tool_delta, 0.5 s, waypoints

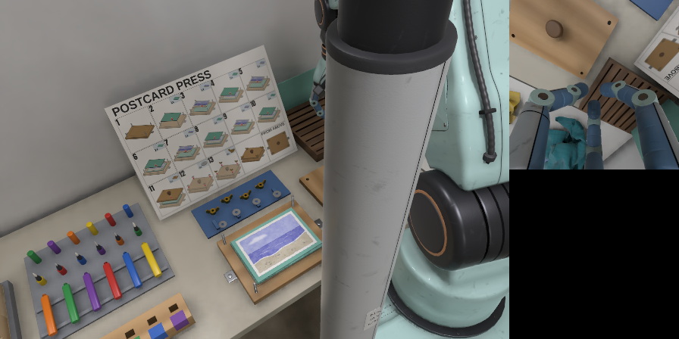R 141 605 705, 4 100 -7, -51 8 86, 18, tips 0 -17 146, 15 9 146, -14 8 146. Base. Camera 1559, -6 75 66, 100 8 0

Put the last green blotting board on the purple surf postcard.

R440583494491500500500t500500500i500500500m500500500 B500500500
